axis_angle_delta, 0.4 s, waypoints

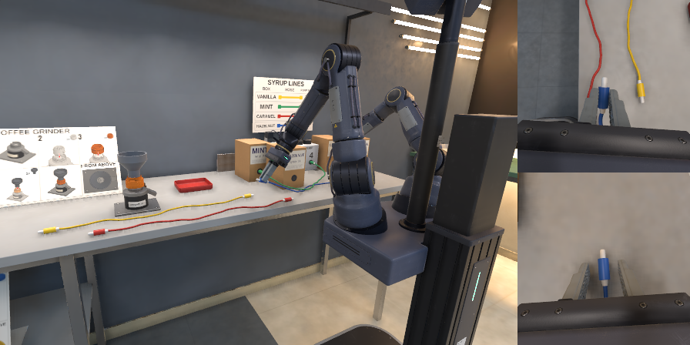R 506 -312 898, -4 -57 -82, -100 6 0, 40. L 389 317 989, 6 57 -82, 99 -10 0, 14. Base. Camera -521 820 1293, 85 -45 -26, -46 -89 3

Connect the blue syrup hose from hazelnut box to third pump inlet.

right position: 0.0 0.0 -0.2; rotation: 0.99 0.06 0.12 0.1; gripper: 0.0
left position: 0.0 0.0 0.0; rotation: 0.21 0.97 -0.12 0.1; gripper: 0.0
base: 0.0 0.0 0.0
